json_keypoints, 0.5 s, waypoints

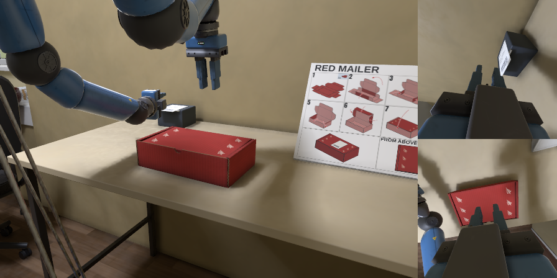R 540 131 222, 14 5 -99, 35 -94 0, 26. L 597 471 128, 79 62 0, 0 0 -100, 26. Base. Camera 20 -483 325, 61 73 -30, 76 -64 0
{"right": {"points": [522.8, 125.3, 340.6, 531.8, 153.1, 221.9, 548.0, 109.6, 222.0]}, "left": {"points": [502.8, 396.7, 128.4, 597.1, 470.7, 105.1, 597.3, 470.8, 150.7]}, "base": [0.0, 0.0, 0.000]}

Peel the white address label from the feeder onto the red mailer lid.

{"right": {"points": [522.3, 124.6, 292.1, 531.3, 152.4, 173.4, 547.5, 108.9, 173.5]}, "left": {"points": [503.3, 396.9, 79.5, 597.6, 470.9, 56.2, 597.8, 471.0, 101.8]}, "base": [0.0, 0.1, 0.000]}
